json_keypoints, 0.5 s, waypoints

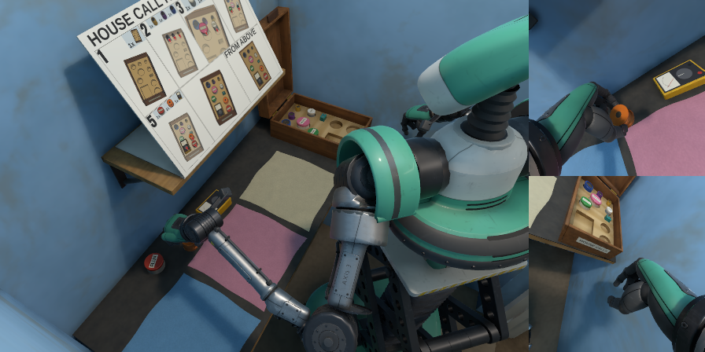R 385 -149 120, 5 -13 -99, 94 35 0, 11, tips 15 28 125, 15 66 126, 6 43 74, -10 40 66, -21 39 60. L 201 600 88, 8 -3 -100, -69 -73 -4, 25, tips 15 -19 124, 16 -73 125, 6 -45 62, -10 -43 56, -22 -41 51. Base. Camera -332 497 912, 64 -14 -76, -24 -97 -3
{"right": {"points": [379.0, -133.0, 238.7, 370.1, -154.5, 120.0, 399.3, -143.8, 119.9], "thumb": [14.8, 28.4, 124.7], "index": [15.4, 65.6, 125.9], "middle": [6.4, 43.3, 74.1], "ring": [-9.6, 39.9, 66.0], "little": [-20.9, 38.8, 60.0]}, "left": {"points": [190.6, 603.7, 208.0, 185.1, 583.8, 87.6, 216.0, 616.5, 89.2], "thumb": [14.9, -19.3, 124.3], "index": [15.6, -73.2, 125.4], "middle": [6.4, -45.4, 62.4], "ring": [-10.1, -43.2, 55.8], "little": [-21.7, -41.4, 51.0]}, "base": [0.0, 0.0, 0.000]}

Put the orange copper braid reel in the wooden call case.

{"right": {"points": [379.2, -133.0, 238.6, 370.2, -154.6, 119.8, 399.6, -143.7, 119.8], "thumb": [14.7, 28.5, 124.7], "index": [15.3, 64.5, 125.9], "middle": [6.4, 43.5, 73.6], "ring": [-9.6, 40.0, 65.3], "little": [-20.6, 38.7, 60.0]}, "left": {"points": [332.7, 465.7, 209.6, 328.8, 450.5, 89.7, 353.2, 467.8, 90.5], "thumb": [16.0, -35.7, 121.3], "index": [16.5, -56.7, 121.5], "middle": [6.4, -45.0, 62.8], "ring": [-10.2, -43.5, 55.6], "little": [-21.3, -41.4, 51.0]}}
